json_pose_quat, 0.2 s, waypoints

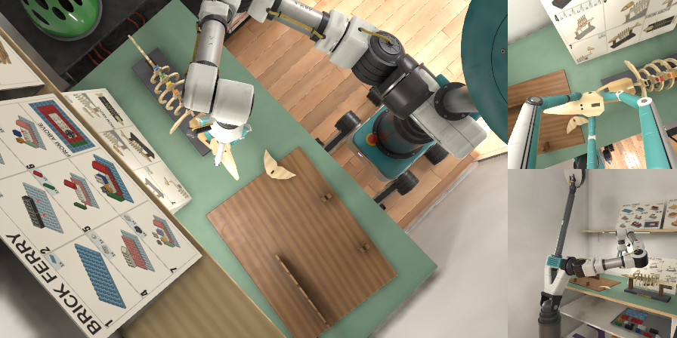R 549 -319 205, 22 -1 -98, -78 -60 -17, 47, tips 0 -31 199, 25 15 199, -27 15 199. Base. Camera 624 -103 1468, -8 -9 -99, -73 68 0
{"arm": {"position": [0.549, -0.319, 0.205], "rotation": [0.044, -0.889, 0.445, -0.100], "gripper": 0.047, "thumb": [0.000, -0.031, 0.199], "index": [0.025, 0.015, 0.199], "middle": [-0.027, 0.015, 0.199]}, "base": [0.000, 0.000, 0.000]}

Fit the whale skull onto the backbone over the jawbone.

{"arm": {"position": [0.545, -0.380, 0.200], "rotation": [0.007, -0.926, 0.376, -0.026], "gripper": 0.032, "thumb": [0.000, -0.024, 0.198], "index": [0.017, 0.009, 0.197], "middle": [-0.019, 0.008, 0.197]}}
